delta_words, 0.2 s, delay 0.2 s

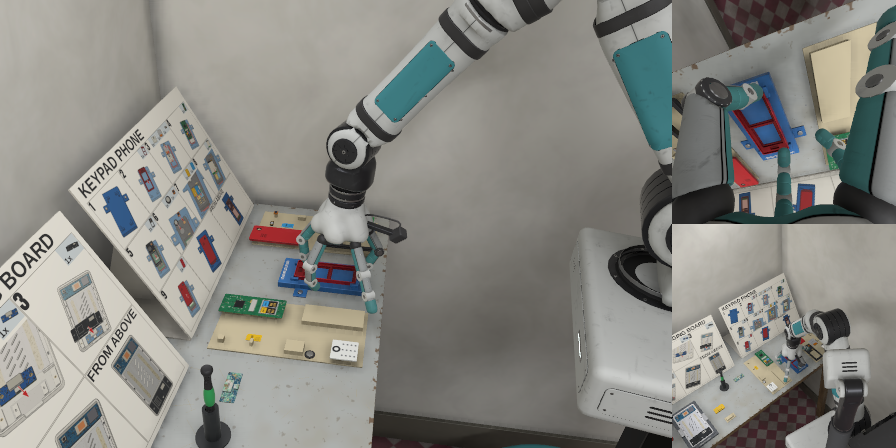R 28 629 806, -7 100 0, -98 -7 -20, 83, tips 0 -50 146, 113 -36 129, 29 40 147, -29 40 146, -112 -36 130. Camera 1439, 3 55 84, 100 -5 0

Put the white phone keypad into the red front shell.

R right 7 up 5 near 52 tipaway 3 ccw 23 tipleft 5 close 29t500517488i500500500m492488490r508490491l499500500
